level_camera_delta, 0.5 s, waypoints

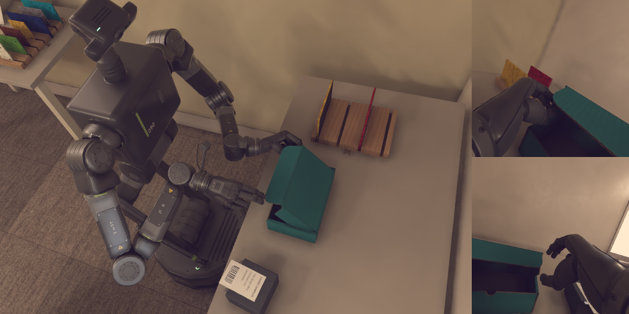R -68 991 512, 73 68 -8, 55 -65 -53, 44, tips 15 18 124, 23 77 125, 7 76 125, -10 40 66, -22 39 60. L 80 1058 694, 79 33 -52, -61 33 -71, 0, tips 17 -39 124, 24 -55 125, 6 -49 124, -10 -43 56, -22 -42 51. Base. Camera 1174, -10 83 55, 99 12 0

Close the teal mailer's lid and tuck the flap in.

R575478581492487566501t500500500m500500500r500500500l500500500 L502503500501501501500t492482492i497514494m500501500r500500500l500500500 B500500500
